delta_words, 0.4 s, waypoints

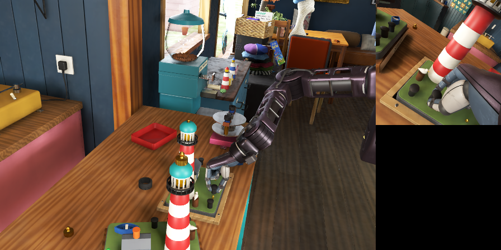R 106 592 805, -9 98 -20, -96 -3 28, 3, tips 14 27 104, 15 48 106, 6 38 52, -9 36 47, -18 35 43. Base. Camera 652, 2 44 90, 100 -5 0

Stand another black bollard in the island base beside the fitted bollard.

R left 1 down 11 tipaway 1 close 3t502515495i501486494m500499501r500500500l500500500 B500500500
